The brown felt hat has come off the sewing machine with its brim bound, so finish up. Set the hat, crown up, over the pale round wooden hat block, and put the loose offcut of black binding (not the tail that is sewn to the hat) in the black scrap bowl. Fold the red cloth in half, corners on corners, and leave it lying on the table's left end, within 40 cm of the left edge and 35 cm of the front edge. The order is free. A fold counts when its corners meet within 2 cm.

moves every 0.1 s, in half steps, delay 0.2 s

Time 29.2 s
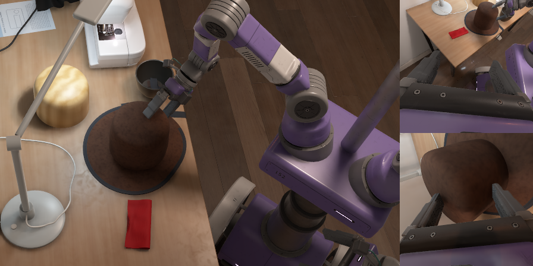C556 R529871498447571453553571547094e560758501 L614794368437560548560499580094e699734392

hold
hold
hold
hold
hold
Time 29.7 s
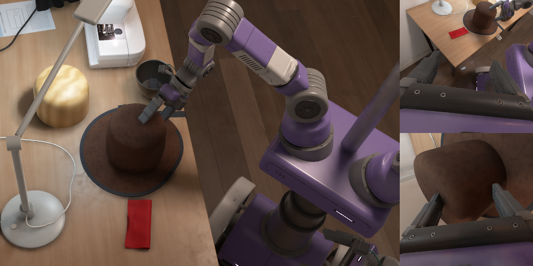C556 R526874496447571453553571547094e558762500 L614794368437560548560499580094e699734392

hold
hold
hold
R500502500500500500490
R500502500500500500490
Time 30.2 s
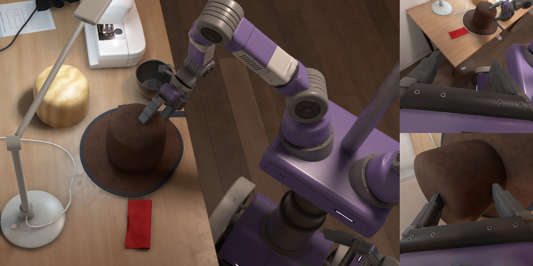C556 R526874496447570453553571547094e558762500 L614794368437560548560499580094e699734392

R500502500500500500490
R500502500501500499490
R500500500501500499490
R500500500500500500490
R500500500500500500490
